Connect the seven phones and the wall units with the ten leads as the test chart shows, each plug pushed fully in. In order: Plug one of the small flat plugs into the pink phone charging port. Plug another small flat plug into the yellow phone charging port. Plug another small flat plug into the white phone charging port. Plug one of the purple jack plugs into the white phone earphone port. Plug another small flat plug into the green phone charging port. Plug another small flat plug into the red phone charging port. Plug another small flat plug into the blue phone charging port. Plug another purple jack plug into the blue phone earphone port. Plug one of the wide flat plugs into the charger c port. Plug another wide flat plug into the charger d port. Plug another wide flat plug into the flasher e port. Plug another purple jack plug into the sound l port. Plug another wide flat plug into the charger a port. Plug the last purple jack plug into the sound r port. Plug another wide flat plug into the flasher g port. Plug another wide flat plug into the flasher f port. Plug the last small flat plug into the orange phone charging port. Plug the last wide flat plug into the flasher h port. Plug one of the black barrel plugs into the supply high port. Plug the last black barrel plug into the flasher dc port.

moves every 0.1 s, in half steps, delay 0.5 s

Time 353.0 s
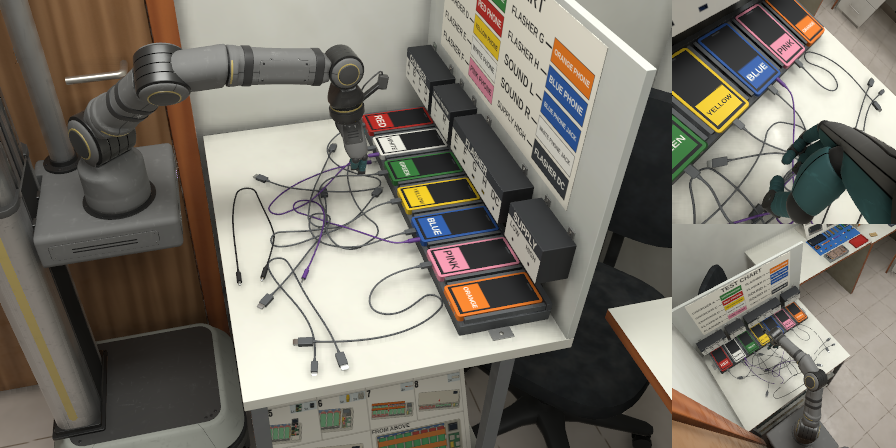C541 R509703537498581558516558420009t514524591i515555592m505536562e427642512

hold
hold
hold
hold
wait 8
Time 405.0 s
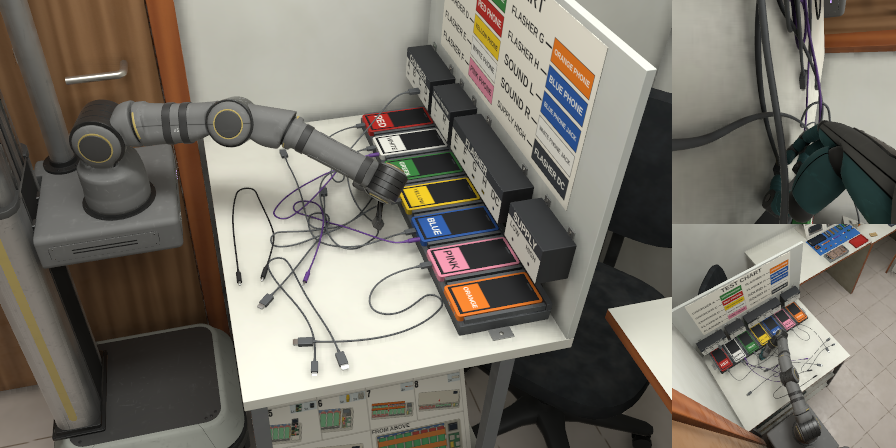C541 R521738555544573553423500564007t514525590i515553591m505537563e450679534

Rt502514493i503485491m501500497
R502500499i503484491
R502494499m500500497
R500488500t501514493
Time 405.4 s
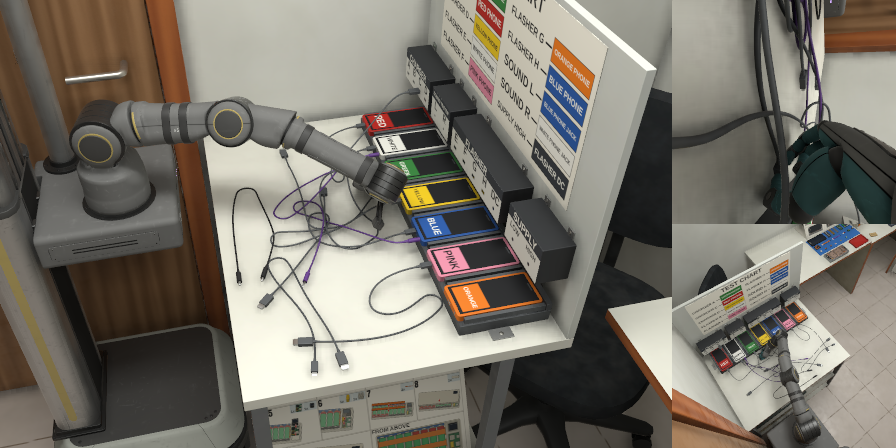C541 R521738555544573553423500564005t515527589i515552591m505537561e450679534

R500478500
R500462500t500511495i501487493m500500498
R499444498t500506497i500492495m500500498
R499442498t500505498i501492496m500500498
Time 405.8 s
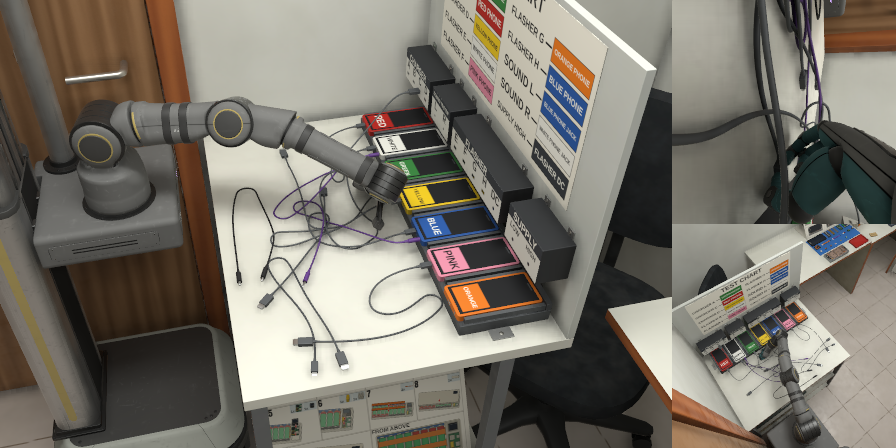C541 R521738555544573553423500564004t515527589i516552591m506537558e450679534

R500460500m500501498
R500482500i501493496
hold
hold
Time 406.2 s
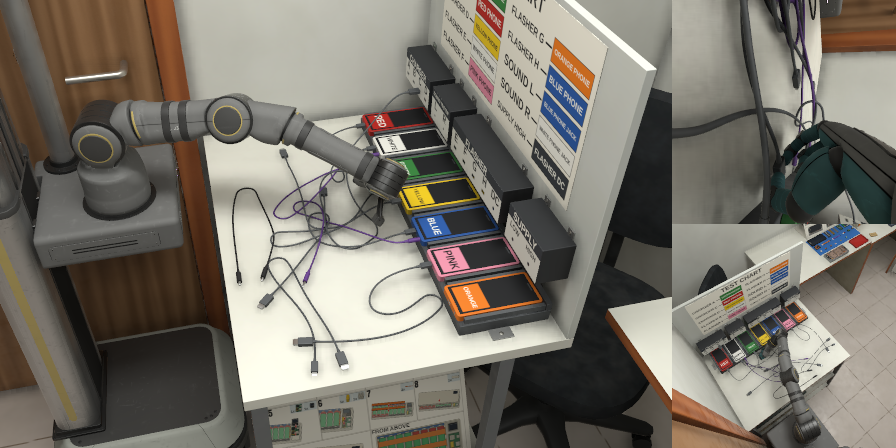C541 R521735555544573552423500564004t515527590i516552592m506537555e450676534

hold
hold
hold
R504478514500506500500
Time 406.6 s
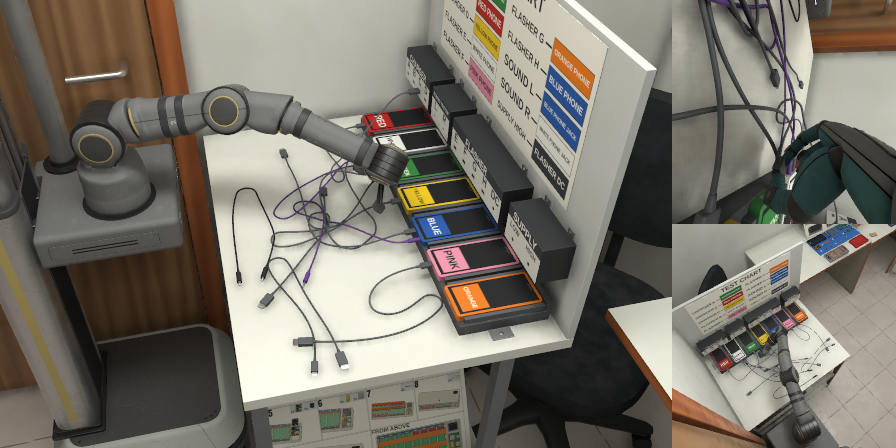C541 R521728555544573552423500564005t515527590i516551592m506538553e449672535

R506454530502516499500
R507430556502526499500
R507422577504534498500
R505426598504540498500t500507497i502491495
R506438611503544497500i502492496
